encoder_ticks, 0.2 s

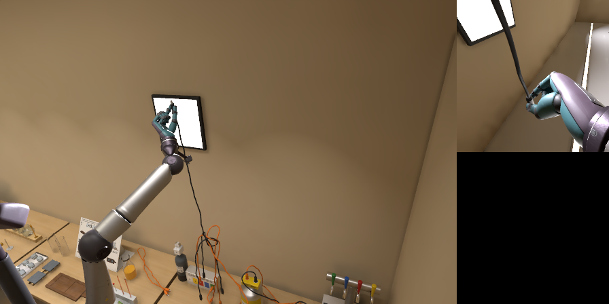R joints 50 11 33 56 114 51 146, 568 -77 2035, 62 -12 78, 20 98 -1, 2, tips 14 36 124, 15 60 126, 7 45 63, -10 44 55, -22 42 50. Torso joints 982. Base. Camera -303 -746 2353, 80 41 -44, 42 -91 -8
2612,2176,2421,2684,3341,2632,3706,2,14,36,124,15,60,126,7,45,63,-10,44,55,-22,42,50,982,0,0,2048

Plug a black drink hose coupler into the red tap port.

2609,2178,2420,2673,3333,2627,3716,0,19,68,109,22,29,111,7,45,63,-10,44,55,-22,42,50,982,0,0,2048
